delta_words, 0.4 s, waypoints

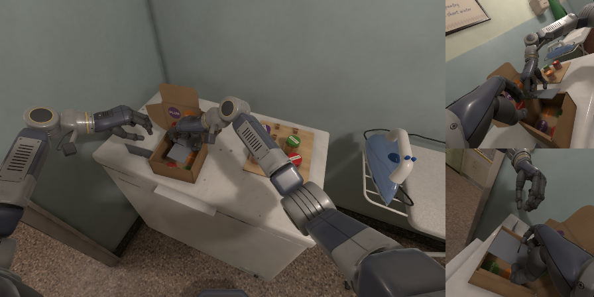R -132 529 463, -27 96 0, -92 -26 31, 33, tips 15 14 113, 16 79 114, 6 45 63, -10 43 56, -22 42 51. L -243 459 450, 48 85 22, -75 53 -40, 18, tips 14 -30 125, 23 -64 126, 6 -64 126, -10 -40 66, -21 -39 59. Base. Head 0 49. Camera 659, 0 76 65, 100 0 0

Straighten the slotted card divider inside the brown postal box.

R right 19 up 17 near 17 tipleft 14 close 15t500503499i500497499m500500500l500500500 L right 47 up 6 near 22 tipaway 6 cw 14 tipright 8 open 1t500500500i500500500m500500500r500500500l500500500 B500500500 E503495
